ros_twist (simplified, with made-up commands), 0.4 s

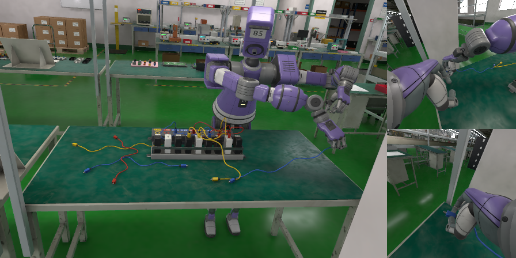R 563 276 157, -10 36 -93, 96 27 0, 1, tips 18 35 105, 18 57 107, 7 46 63, -10 43 55. L 406 301 264, -5 -45 -89, -99 13 -1, 9, tips 17 -30 106, 18 -64 108, 7 -44 74, -10 -40 66. Base. Camera 1591 -509 692, -90 13 -40, 11 99 7

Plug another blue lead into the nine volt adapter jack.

right_twist: {linear: {x: -0.008, y: 0.007, z: 0.004}, angular: {x: 0.00, y: 0.00, z: 0.02}}
right_gripper: {position: 0.000}
right_thumb: {thumb_x: 0.000, thumb_y: 0.000, thumb_z: 0.000}
right_index: {index_x: 0.000, index_y: 0.000, index_z: 0.000}
right_middle: {middle_x: 0.000, middle_y: 0.000, middle_z: 0.000}
right_ring: {ring_x: 0.000, ring_y: 0.000, ring_z: 0.000}
left_twist: {linear: {x: 0.000, y: 0.000, z: 0.000}, angular: {x: 0.00, y: 0.00, z: 0.00}}
left_gripper: {position: 0.009}
left_thumb: {thumb_x: 0.000, thumb_y: 0.000, thumb_z: 0.000}
left_index: {index_x: 0.000, index_y: 0.000, index_z: 0.000}
left_middle: {middle_x: 0.000, middle_y: 0.000, middle_z: 0.000}
left_ring: {ring_x: 0.000, ring_y: 0.000, ring_z: 0.000}
cmd_vel: {linear: {x: 0.000, y: 0.000}, angular: {z: 0.000}}
